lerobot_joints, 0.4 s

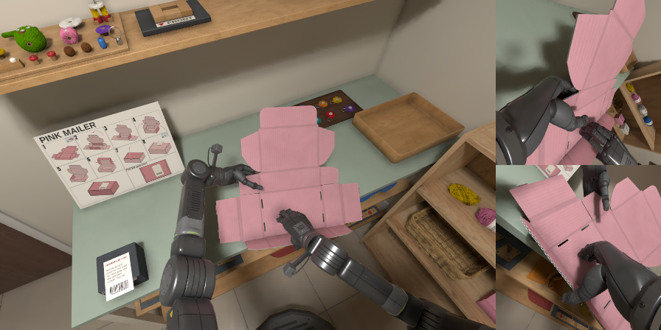R joints 10 13 -39 114 -10 -71 31, 426 -49 851, 23 0 -97, 95 22 22, 88, tips 17 -6 123, 20 97 125, 3 97 125, -12 99 121, -28 99 105. L joints 63 6 -38 30 93 -76 16, 580 1 956, -57 -75 -34, -79 39 46, 39, tips 15 -21 125, 21 -78 126, 4 -72 125, -12 -73 122, -27 -75 109. Torso joints 353. Base. Camera 169 130 1640, 58 -13 -80, -28 -96 -4
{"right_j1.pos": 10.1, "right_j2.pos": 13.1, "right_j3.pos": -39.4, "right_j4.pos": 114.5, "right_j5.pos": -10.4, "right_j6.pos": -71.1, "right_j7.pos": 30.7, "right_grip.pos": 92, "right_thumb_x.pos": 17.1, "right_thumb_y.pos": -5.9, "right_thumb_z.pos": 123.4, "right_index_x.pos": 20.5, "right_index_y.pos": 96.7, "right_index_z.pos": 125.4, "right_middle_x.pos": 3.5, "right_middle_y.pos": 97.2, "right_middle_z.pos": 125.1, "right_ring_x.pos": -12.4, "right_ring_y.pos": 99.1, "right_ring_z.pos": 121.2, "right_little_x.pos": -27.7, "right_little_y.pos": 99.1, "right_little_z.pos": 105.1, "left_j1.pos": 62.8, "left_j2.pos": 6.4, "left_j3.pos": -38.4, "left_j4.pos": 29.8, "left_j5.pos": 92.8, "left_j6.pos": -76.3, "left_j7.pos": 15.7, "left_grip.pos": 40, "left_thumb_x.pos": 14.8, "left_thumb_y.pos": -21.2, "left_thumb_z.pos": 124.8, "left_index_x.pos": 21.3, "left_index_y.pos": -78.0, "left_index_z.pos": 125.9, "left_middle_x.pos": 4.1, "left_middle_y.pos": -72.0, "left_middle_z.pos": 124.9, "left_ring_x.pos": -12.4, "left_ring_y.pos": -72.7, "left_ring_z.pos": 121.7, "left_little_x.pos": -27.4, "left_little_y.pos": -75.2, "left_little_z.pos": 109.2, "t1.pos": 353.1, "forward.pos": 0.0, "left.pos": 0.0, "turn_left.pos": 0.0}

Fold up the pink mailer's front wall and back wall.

{"right_j1.pos": 24.1, "right_j2.pos": 11.8, "right_j3.pos": -40.6, "right_j4.pos": 104.8, "right_j5.pos": 9.1, "right_j6.pos": -88.6, "right_j7.pos": 29.5, "right_grip.pos": 96, "right_thumb_x.pos": 16.4, "right_thumb_y.pos": -5.8, "right_thumb_z.pos": 123.5, "right_index_x.pos": 21.6, "right_index_y.pos": 100.3, "right_index_z.pos": 125.3, "right_middle_x.pos": 4.4, "right_middle_y.pos": 101.9, "right_middle_z.pos": 126.2, "right_ring_x.pos": -12.3, "right_ring_y.pos": 99.2, "right_ring_z.pos": 121.2, "right_little_x.pos": -27.5, "right_little_y.pos": 98.4, "right_little_z.pos": 105.6, "left_j1.pos": 60.6, "left_j2.pos": 4.5, "left_j3.pos": -36.5, "left_j4.pos": 22.3, "left_j5.pos": 93.7, "left_j6.pos": -71.0, "left_j7.pos": 2.3, "left_grip.pos": 26, "left_thumb_x.pos": 14.9, "left_thumb_y.pos": -21.3, "left_thumb_z.pos": 124.9, "left_index_x.pos": 20.9, "left_index_y.pos": -65.2, "left_index_z.pos": 124.1, "left_middle_x.pos": 4.1, "left_middle_y.pos": -72.0, "left_middle_z.pos": 125.8, "left_ring_x.pos": -12.4, "left_ring_y.pos": -72.6, "left_ring_z.pos": 121.7, "left_little_x.pos": -27.3, "left_little_y.pos": -75.0, "left_little_z.pos": 109.2, "t1.pos": 352.7, "forward.pos": -0.1, "left.pos": 0.0, "turn_left.pos": 0.0}
